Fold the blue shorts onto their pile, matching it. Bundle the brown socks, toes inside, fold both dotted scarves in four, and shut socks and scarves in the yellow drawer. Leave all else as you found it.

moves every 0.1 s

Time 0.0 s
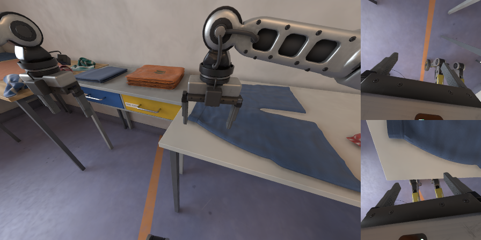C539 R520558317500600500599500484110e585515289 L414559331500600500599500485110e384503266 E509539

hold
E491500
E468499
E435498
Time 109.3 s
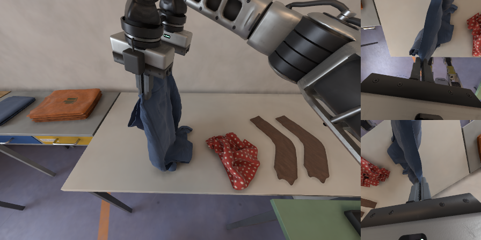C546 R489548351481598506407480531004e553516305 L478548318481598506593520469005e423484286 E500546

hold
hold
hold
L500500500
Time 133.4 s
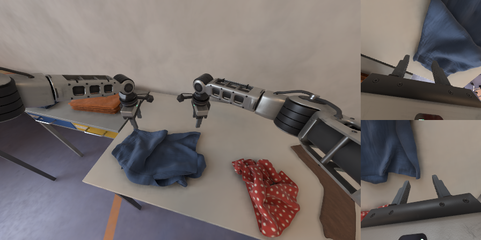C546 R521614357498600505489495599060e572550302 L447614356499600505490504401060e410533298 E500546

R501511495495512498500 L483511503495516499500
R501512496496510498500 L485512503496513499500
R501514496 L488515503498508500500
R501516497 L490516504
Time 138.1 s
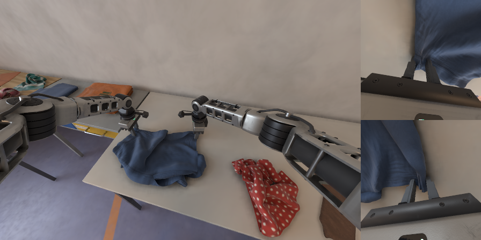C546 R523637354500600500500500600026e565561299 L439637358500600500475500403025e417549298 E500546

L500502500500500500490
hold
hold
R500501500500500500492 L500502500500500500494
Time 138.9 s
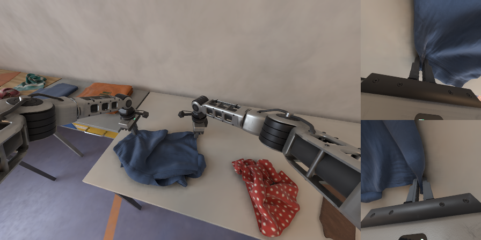C546 R523637353500600500500500600008e566562299 L439637358500600500475500403005e417549298 E500546

hold
L499502500
R500501500
hold
hold
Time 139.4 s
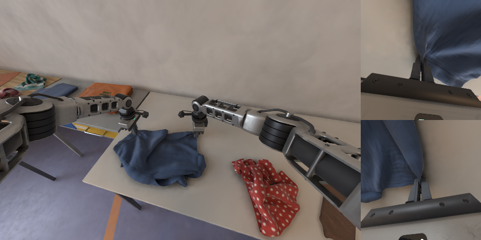C546 R523637354500600500500500600005e566561299 L439637358500600500475500403005e417549298 E500546

hold
R501496499500501500500 L499498500
R503490498500503500490 L498494499
R505482497500504500500e514489503 L496488497
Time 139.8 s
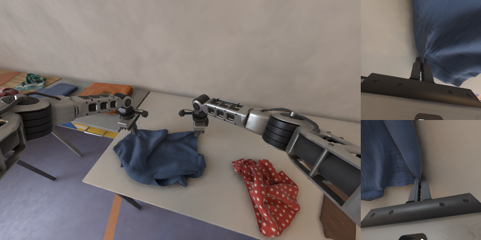C546 R523634353500600500503500600004e568561299 L438635357500600499475499403005e416548298 E500546

R507476495500505499500 L496483496
R507471494500507500500 L496479495
R507469493499507500500 L496478494
R508468492499506500500 L496477494e486482495
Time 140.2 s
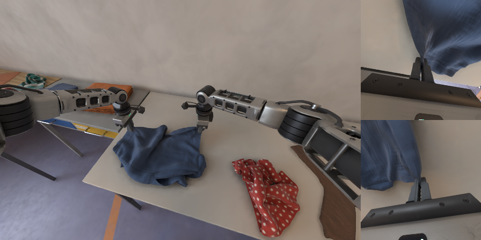C546 R526622350500600500512500599004e576555300 L437626355500600500475500403005e409542296 E500546

R507469491499505500500 L496478494e487482494
R507469490 L496478494500500500500
R507469489 L496478494
R507469488500500500500 L497478493
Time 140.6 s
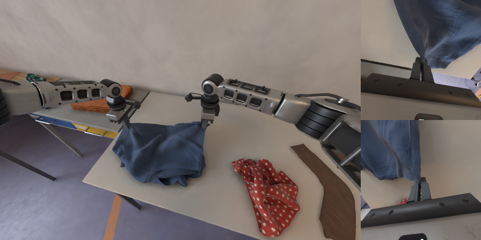C546 R530608345500600500515500599004e584550299 L435617352500600500475500403005e404536294 E500546

R507470487 L497478493
R506470486 L497478492
R506471485 L496478492
R506470485 L496478492
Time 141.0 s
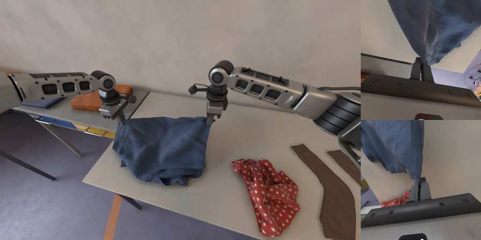C546 R532595339500600500515500599004e590545297 L433607349500600500475500403005e399531290 E500546

R506472483e513486496 L497479492e491487493
R504475484 L497481493e493489494
R503479486 L497484494e494490494
R503485490 L499489495e496494496
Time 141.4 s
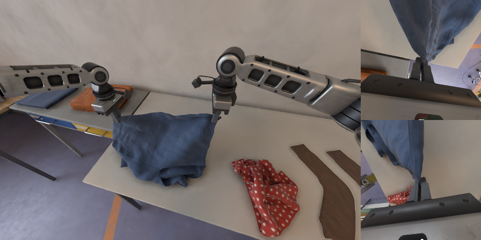C546 R534585333500600500515500599004e595540295 L432600346500600500475500403005e396526287 E500546

R502491494 L499492497
R501495497
hold
hold
hold
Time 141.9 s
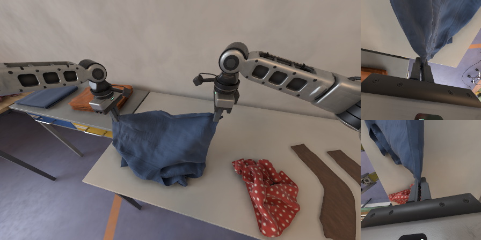C546 R535583331500600500515500599004e596539295 L432598345500600500475500403005e395525286 E500546

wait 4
R500499500
hold
hold
hold
R500495499501501500500 L500497500
R500490499 L500493500501500500500
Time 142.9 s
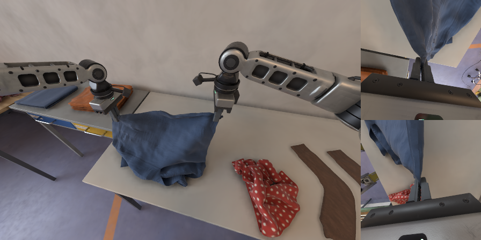C546 R534582331500600501516499599004e596539295 L432598345500600500475500403005e395525286 E500546

R500483498502501500500 L499489500
R500478497503502499500 L498486501502500499500
R500474497503502499500 L498484502502500499500
R500472498503502499500e501479501 L498483502502500500500
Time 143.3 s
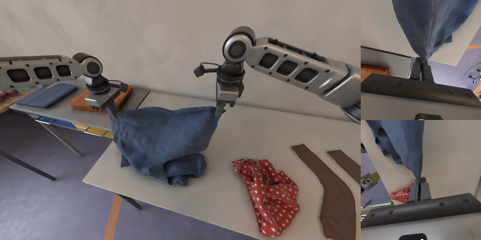C546 R534575331501600504518496598004e596535295 L432593346501600502475502403005e393523285 E500546

R500473499504502499500e502474499 L499484502502500500500
R500474499504502499500e501477499 L499484502502500499500
R500476499504502499500e500480499 L499485503502500499500
R500479500504502499500e501481498 L499488503502500500500
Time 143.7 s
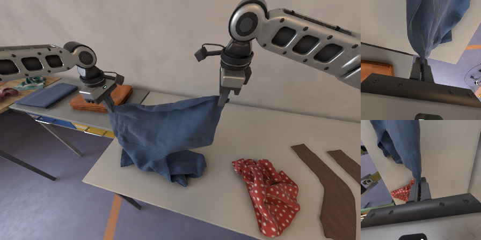C546 R534562330503599510520489597004e597525295 L431585347502600505475505403005e392521283 E500546

R501482500504502500500e500484498 L499489503502500500500
R501484500504502500500e501490498 L499490503502500499500
R501488500504502499500e499491499 L499493503502500499500
R500492501504502499500e500494499 L499495504502500500500
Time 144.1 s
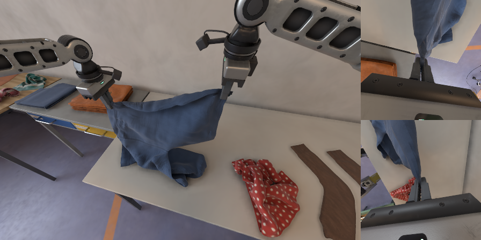C546 R535556330504599516523483596004e597519294 L431581348502600508475508404005e392519283 E500546

R500495502503502499500 L500497504502500500500
R501497502503501499500 L501498504502500500500
R501499504 L500499505502500499500
R501500505502500500500 L500500507502500499500
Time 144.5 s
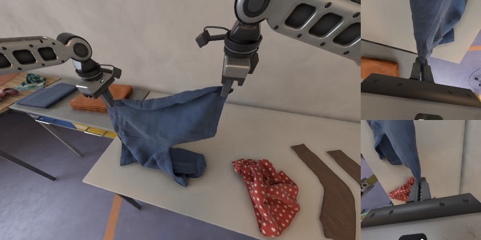C546 R535554331506598520524479595004e597518294 L431580350503599511475511404005e392519283 E500546

R502501508 L501501508502500500500
R503501510502501500500 L502501509502500500500
R504501513 L502500511
R504501515502500499500 L502501512502500500500
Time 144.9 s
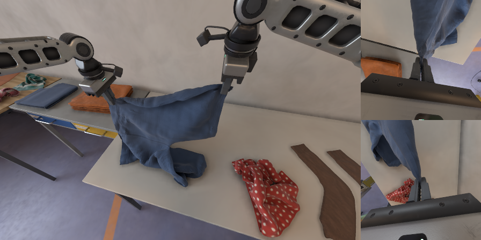C546 R536555335506597522525477594004e597519294 L431581354503599513475513404005e394520285 E500546

R504502517 L502501513502500500500
R504502518502500500500 L503501514502500500500
R505503520502500500500 L503502515502500499500
R506503522502500499500 L503503515502500499500
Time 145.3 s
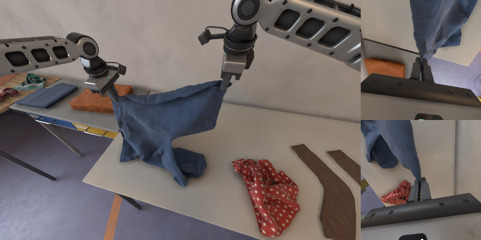C546 R538556343506597524524475594004e595520295 L432582360504599515475515404005e397521288 E500546

R506504523502500499500 L504503516502500500500e511500509
R506505524502500500500 L504503517502500500500e513500511
R507507525502500500500 L504504518502500500500e513502510
R507508526 L504505518502500499500
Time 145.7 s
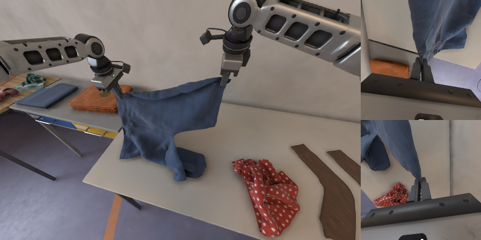C546 R541558354507596527524473593004e593521297 L434583367504598517475518405005e402521292 E500546

R506507524502500500500 L504505516
R505506520 L503504514502500500500
R504505515 L503503511
R502504510501500499500 L502502507
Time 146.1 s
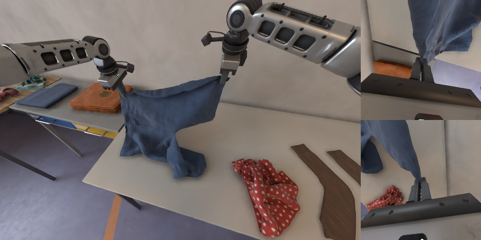C546 R543561362507596528524471593004e590523298 L436585373505598519475520405005e407524296 E500546

R501502505 L500501504
R500500501501501500500
L500500500
hold
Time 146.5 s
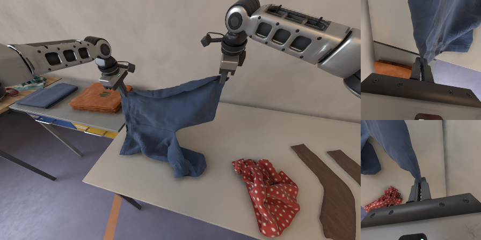C546 R543562364508595529524470592004e590523299 L436585374505598519475520405005e408524296 E500546

hold
hold
hold
hold
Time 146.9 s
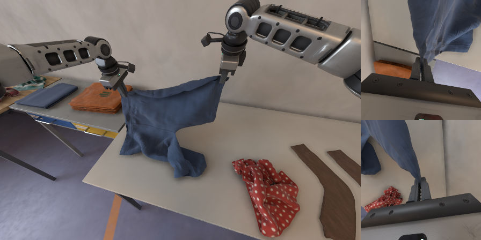C546 R543562364508595529524470592004e590523299 L436586374505598519475520405005e408524296 E500546

hold
hold
hold
hold
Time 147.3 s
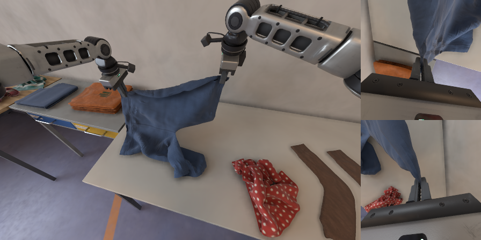C546 R543562364508595529524470592004e590523299 L436586374505598519475520405005e408524296 E500546

hold
hold
hold
hold
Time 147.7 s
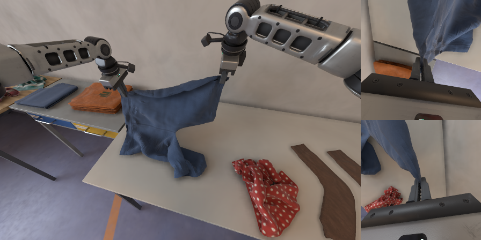C546 R543562364508595529524470592004e590523299 L436586374505598519475520405005e408524296 E500546

hold
hold
hold
hold
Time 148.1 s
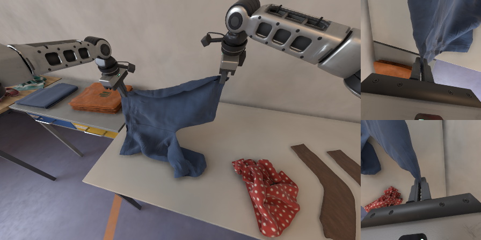C546 R543562364508595529524470592004e590523299 L436586374505598519475520405005e408524296 E500546

hold
hold
hold
hold
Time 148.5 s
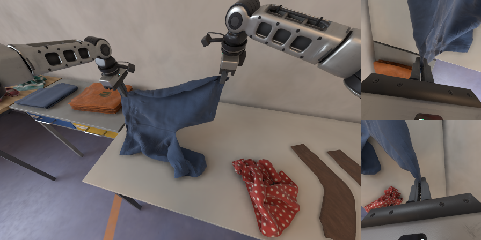C546 R543562364508595529524470592004e590523299 L436586374505598519475520405005e408524296 E500546

hold
hold
hold
hold
hold
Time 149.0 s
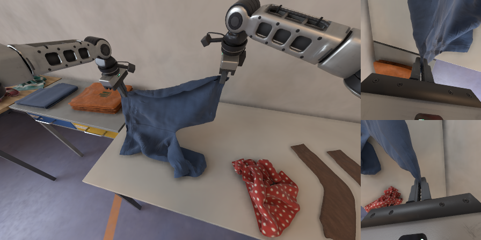C546 R543562364508595529524470592004e590523299 L436586374505598519475520405005e408524296 E500546

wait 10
R500499500 L500499500
hold
Re499500500 Le500502500
Re499503500 L500499500e500504499
Re498505500 Le500506499
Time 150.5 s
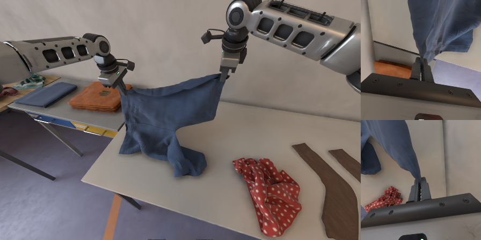C546 R543559364508596529524470592004e589521299 L436583374505598519475520405005e408522296 E500546

Re498506500 Le500507499
Re497508500 Le500509499
R500498500e497509500 Le501509499
Re496509500 Le501511499
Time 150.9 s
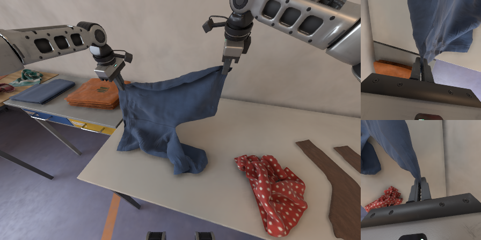C546 R543552364508596529525470592004e588518299 L436576374505598519475520405005e409519296 E500546

Re496510500 Le501511499
Re495510500 Le502512500
Re495511500 Le502512500
Re495510500 L500499500e503512500
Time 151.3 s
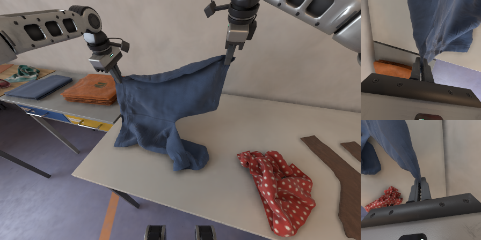C546 R543542364508596529524470592004e586512299 L436566374505598519475520405005e409515296 E500546

Re494510500 Le503512500
Re494510500 Le504512500
Re494510499 L500500500e504512500
Re493510499 Le505512500
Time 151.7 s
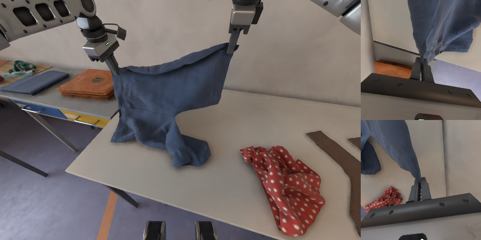C546 R543533364508596529524470592004e584508298 L436557374505598519475520405005e411511296 E500546

R500500500e493509499 Le505511500
Re494508499 Le504510500
Re495507500 L500500500e503508500
R500500500e496505500 Le503507500
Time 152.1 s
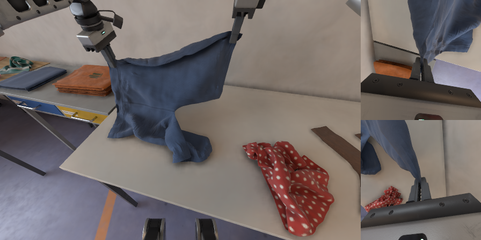C546 R543526364508596529524470592004e581504298 L436550374505598519475520405005e413508296 E500546

Re497504499 Le503505500
R500501500
hold
L500501500
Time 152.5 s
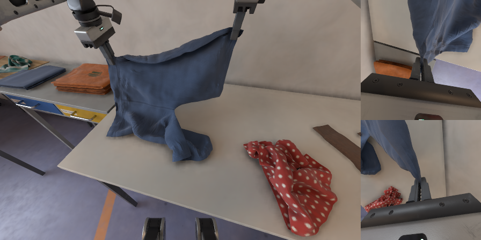C546 R543524364508595529524470592004e580503298 L436548374505598519475520405005e414508296 E500546

hold
hold
hold
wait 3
R500503497 L499503498
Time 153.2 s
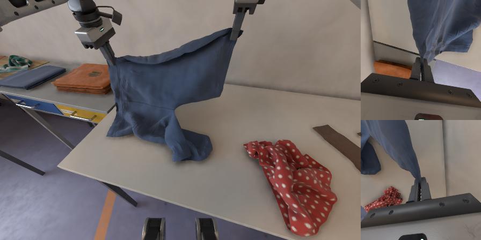C546 R543525364508595529524470592004e580504298 L436549374505598519475520405005e413508296 E500546

R500506495 L498506496
R499510492 L498511494
R498513490 L498514492
R498517490 L498517492
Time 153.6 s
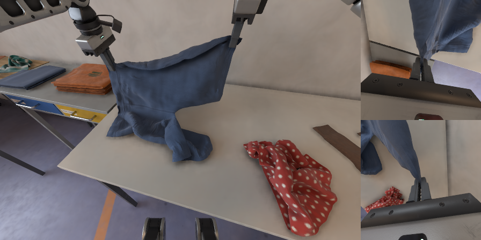C546 R542529361508595529524470592004e584506297 L435553372505598519475520405005e409510294 E500546

R499518491 L498518493
R499519493 L498519494
R499519494 L498518495
R499520495500499500500 L499517496
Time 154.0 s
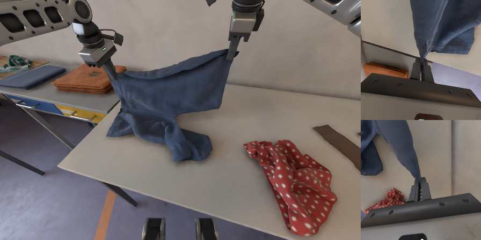C546 R542538357508595529524470592004e588511297 L434562369505598519475520405005e405513292 E500546

R500520497 L499517497
R500520499 L500517499
R501520501 L500516501501500499500
R501521504 L501516503502500499500
